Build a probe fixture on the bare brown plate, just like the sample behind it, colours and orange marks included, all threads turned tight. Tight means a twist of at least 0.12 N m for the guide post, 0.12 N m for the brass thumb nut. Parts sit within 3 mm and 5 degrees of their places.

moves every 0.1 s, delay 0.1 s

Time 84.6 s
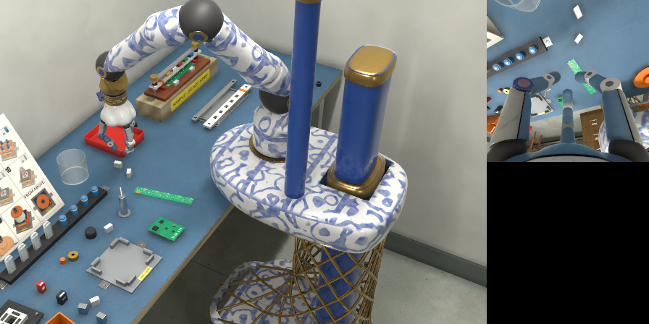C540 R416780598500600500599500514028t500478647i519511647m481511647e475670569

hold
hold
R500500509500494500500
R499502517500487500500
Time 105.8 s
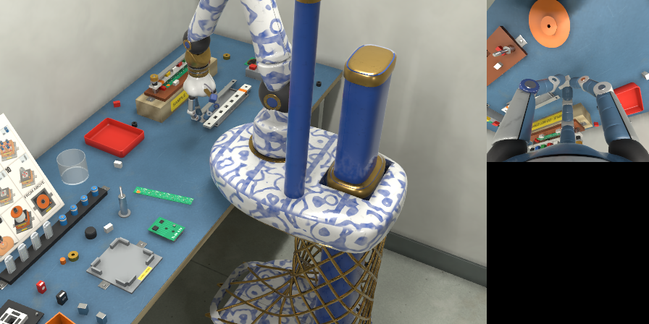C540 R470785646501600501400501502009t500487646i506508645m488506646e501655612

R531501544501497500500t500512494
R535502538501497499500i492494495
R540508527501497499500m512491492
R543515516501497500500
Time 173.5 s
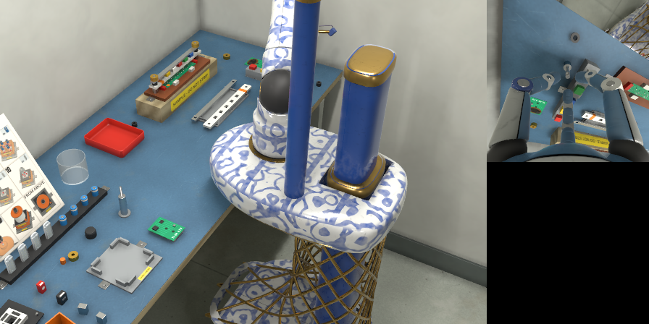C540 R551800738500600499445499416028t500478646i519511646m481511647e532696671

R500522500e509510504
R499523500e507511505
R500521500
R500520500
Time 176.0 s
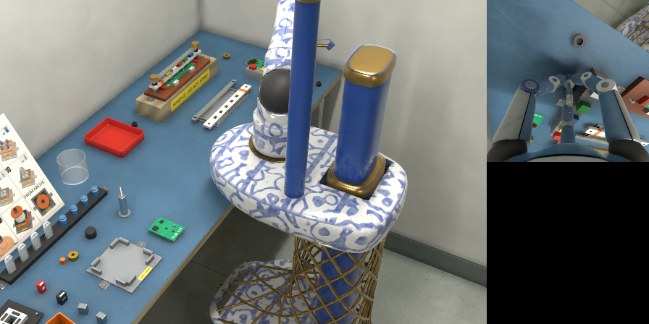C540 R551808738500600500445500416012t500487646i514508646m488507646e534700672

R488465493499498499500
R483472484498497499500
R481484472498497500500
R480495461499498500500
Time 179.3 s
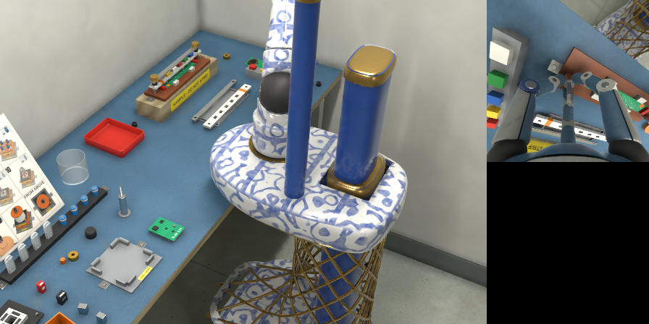C540 R535810705502600498451499413013t500487646i514508647m488507647e529681660

R500501500500507500500
R501501500500517500500i488494493m510495495
R501501500499530500500t500508496i486494492m511494494
R501501500499543500500t500509496i485494492m512493494
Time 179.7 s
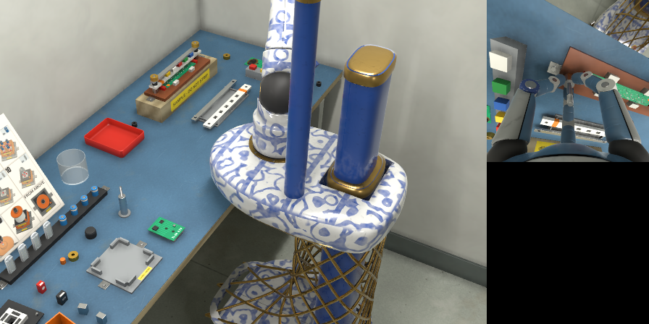C540 R535810705501600497431499427013t500487646i514507646m489508647e528681661

R501501500500552499500t500509495i485493492m513492493
R501501500500557499500
R501501500499557500500
R501501499499557500500e482504503
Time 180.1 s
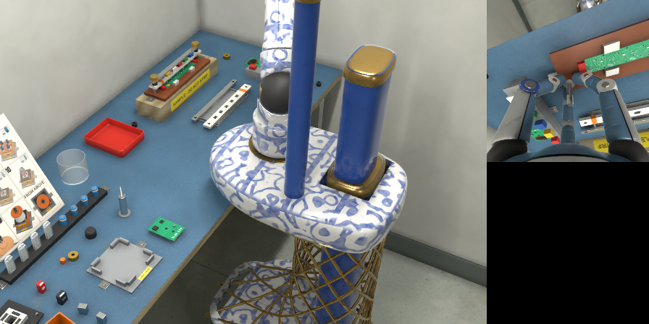C540 R536810705499600497400499498012t500487646i514507646m489507646e522682662

R501501499500558500500
R500501499500557499500
R500501499499557499500
R500501499499557500500
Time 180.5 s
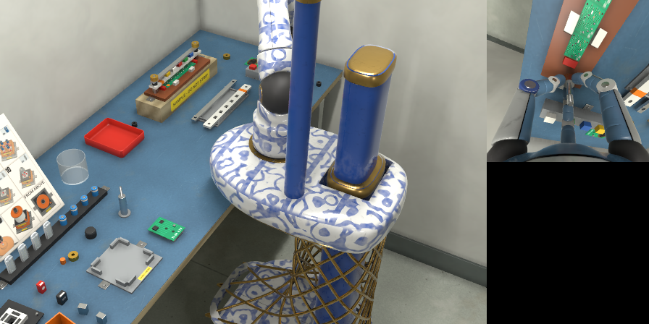C540 R536810705497600499432499573012t500487646i514507646m489507646e515683662

R500501499500557500500
R499501499500557500500i484494492m512493494
R499501499500558500500e477507501
R499501499499557500500
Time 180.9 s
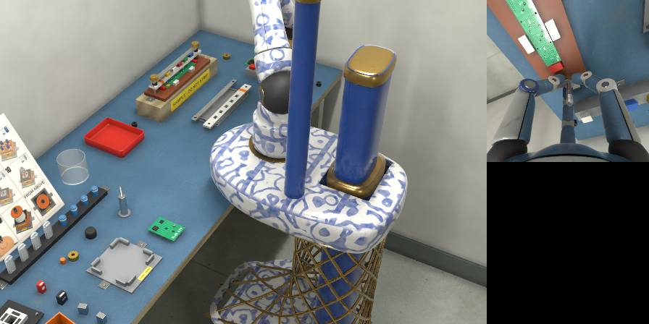C540 R536810705497600502508499600012t500487646i514507646m489507647e507685662

R499501500499557499500
R499501500500557499500
R499501500500558500500
R499501500500557500500
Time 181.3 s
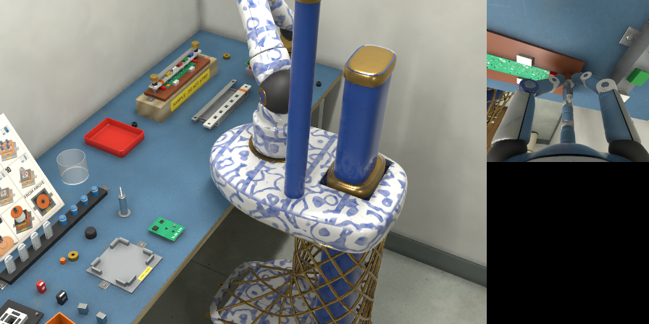C540 R535810705499600503580499560012t500486646i514507646m488506647e498688662

R499501501500557500500
R499501501500557499500
R499501501500557500500e476517500
R500501501500557500500
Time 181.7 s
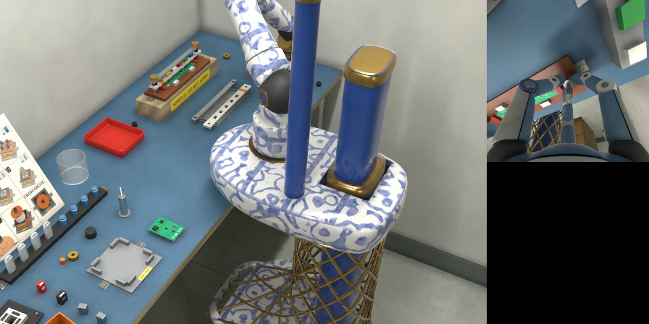C540 R535810705501600503598499481012t500487646i513508646m488506647e489694662

R500501501499557500500
R500501501499557499500i486494492m514494492
R500501502500555499500
R500501501500546499500
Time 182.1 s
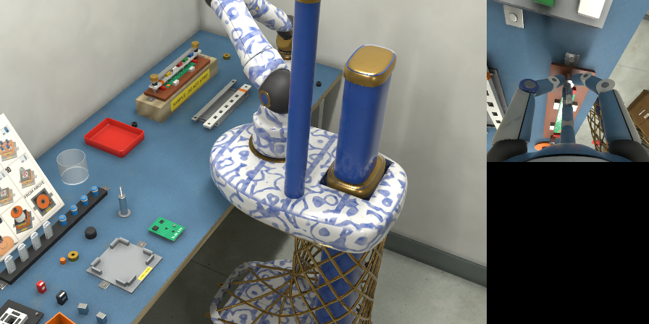C540 R535810705503600501553499415012t500487646i513508646m488507647e483700662

R501501501500533500500t500507497i489495494m510495495
R501500501500519500500t500502499i496498498m504498498
R501499500500509500500t500499500i501500500m499500500
Rt500498500
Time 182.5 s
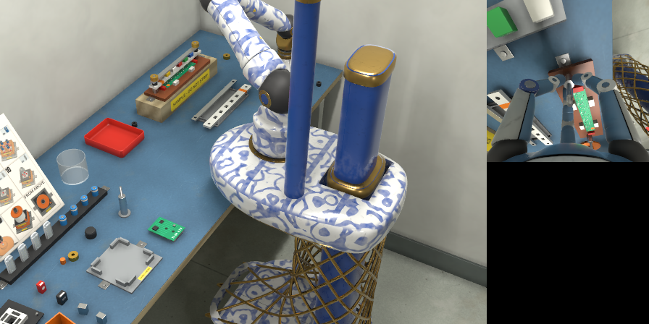C540 R535810705503600500522499403014t500487646i514508646m487507647e481702662

Rt500498500i501501500m499500500
Rt500497500i502501500m499501500
Rt500495500i504502500m495503500
Rm494503499
R500500500500493500500t500497500i502501500m496502499e498502500
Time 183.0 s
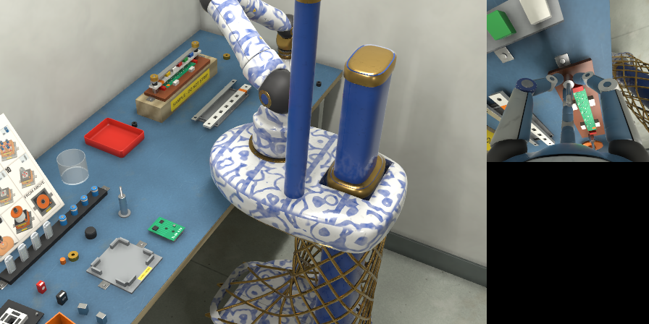C540 R535810705503600500521499402022t500481646i517510646m484509647e481702662

R500500500500482500500t500498501
R500500500499467500500
R500499500499453501500m501500500
R500498500499444501500
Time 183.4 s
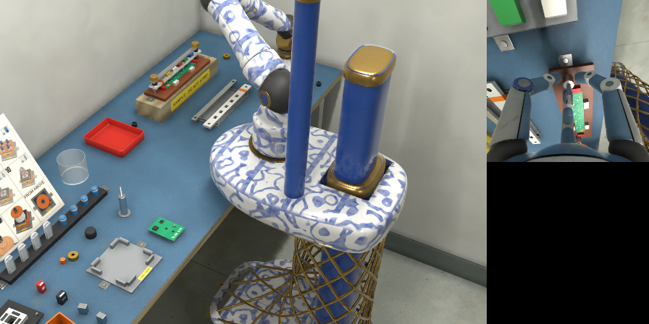C540 R535810705503600500554498416027t500479647i518511646m481511646e484700662

R501499499499441501500
R500499499499440501500e515487500
R500499500499440502500
R500499500499441502500
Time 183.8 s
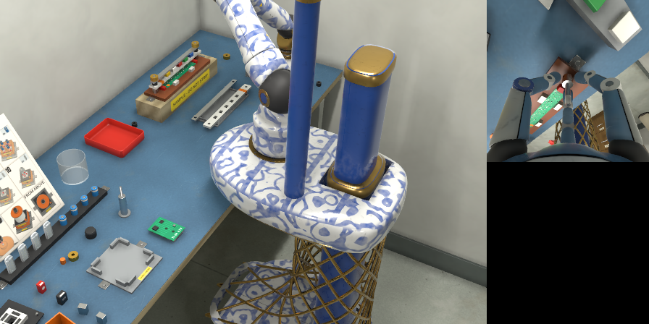C540 R535810705502600500599498486026t500479647i518511646m482511646e490694662

R501499500500441501500
R501498500500441501500
R500498500500441501500e518489499
R500499500500441501500
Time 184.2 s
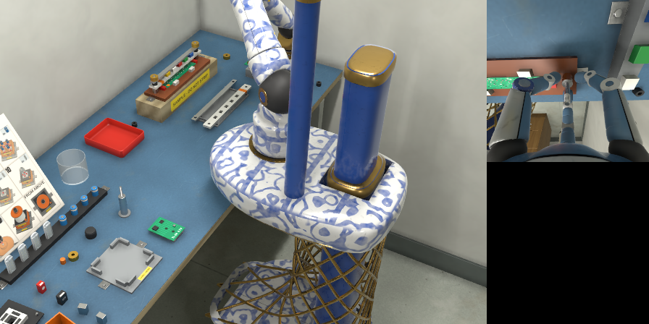C540 R535809705501600500582499558026t500479647i518511646m482511646e497689662

R500500499500440501500
R500500500500440501500
R500500500500441500500
R500499500500441500500
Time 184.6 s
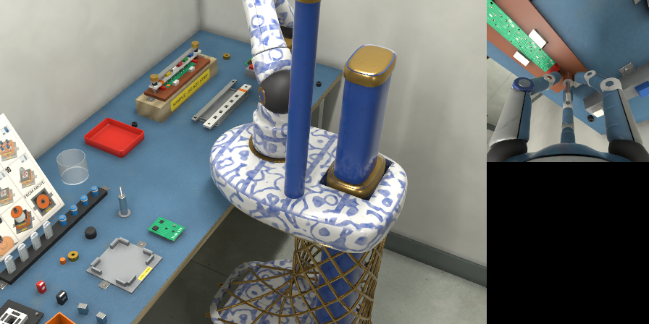C540 R535809705500600500508500600026t500479647i518511646m482511646e506685662

R500499500500442500500
R500499500500441500500
R500500500500441501500e518496498
R500500500500441501500
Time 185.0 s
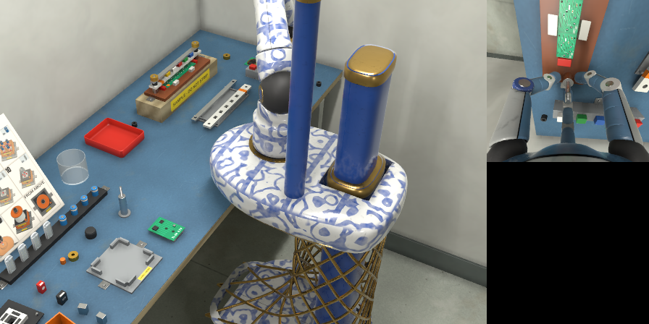C540 R535809705500600500429500571026t500479647i518511646m482511646e515681661

R499500500500441500500
R500500500500448500500t500506499i496498500m503498500
R500501500500459500500
R500501500500475500500t500505500i496498500m503498500
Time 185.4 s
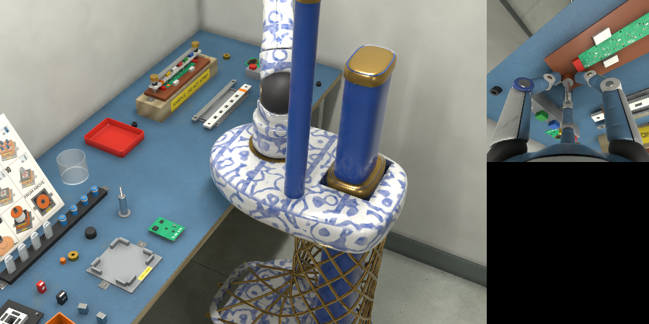C540 R535809705500600500401500488023t500481646i517510646m483510646e524680660

Rt500504500i496497500m504498500
R500500500500500500500t500504500i496497500
R500500500500504500500t500499500i500499500m504498500
R500500500500512500500t500499500i501500499m504498500
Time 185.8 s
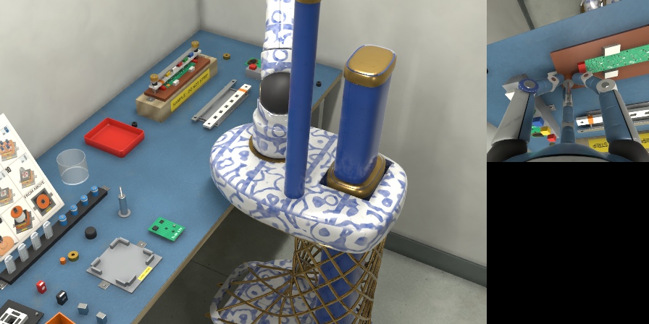C540 R535810705500600500403500474015t500485647i514508647m486508646e524680660

R500500500500524500500t500504498i494496497m504497498
R500500500500537500500t500509497i488494495m508495495
R500500500500549500500t500512495i485492492m512492492
R500500500500556500500i485493492m512492492
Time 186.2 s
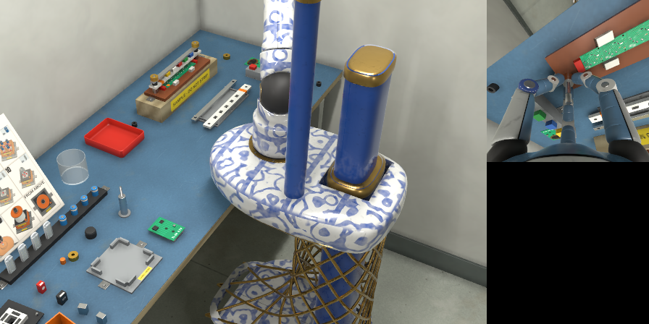C540 R535810705500600500400500505014t500485646i514507647m488508646e522680660

R500500500500558500500
R500500500500559500500e476506503
R500500500500558499500m511492493
R500500500499558499500
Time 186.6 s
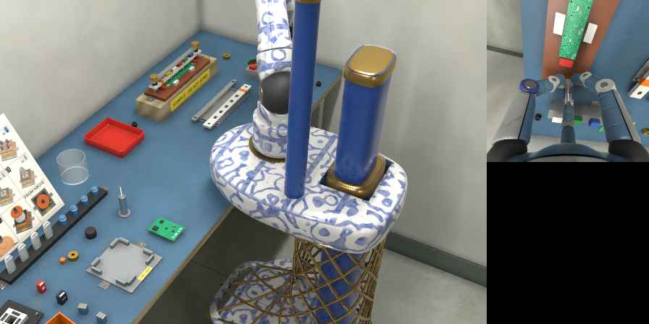C540 R535810705500600500446500584012t500486647i513507646m488508646e510683661

R500500500500559500500
R500500501500558500500
R500500500500559499500
R500500501500559499500
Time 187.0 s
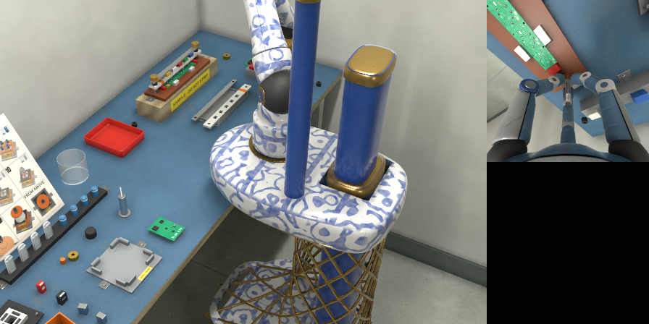C540 R535810705500600500529500596012t500486647i513506646m488507646e502686662

R500500500500558500500
R501500500500559500500e480513502
R501501500500558499500
R500501501500559499500
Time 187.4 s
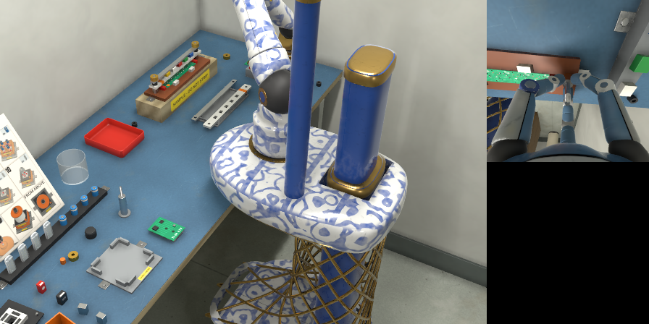C540 R535810705500600500591500541012t500486647i513506646m488507646e494692663

R501500500500559500500
R501500500500558500500
R501501500499558499500e484515501
R501500500499558499500
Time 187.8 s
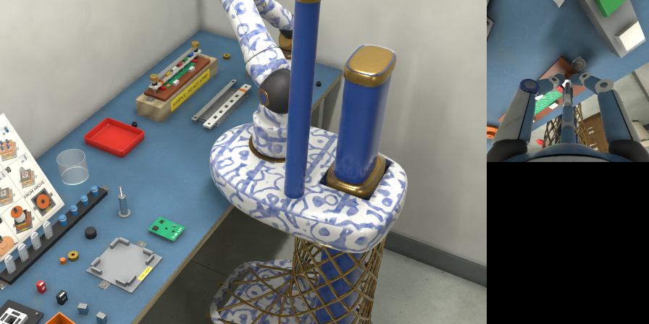C540 R535810705499600500594501467012t500486647i512507646m487507646e490695663

R501500500500559499500t500511494i486494493
R501501500500559500500e487514500
R500500500500559500500
R500500500499559500500
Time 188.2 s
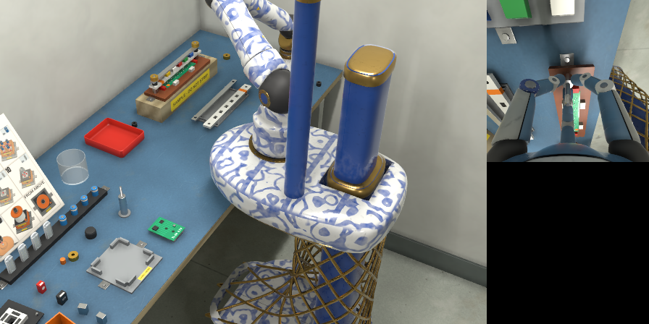C540 R535810705500600500527500404012t500487646i512507646m487507646e482702663

R500501500499558499500
R500500500500552499500e491512500
R500500500500540500500
R500500500500526500500t500505498i493496497m506496497
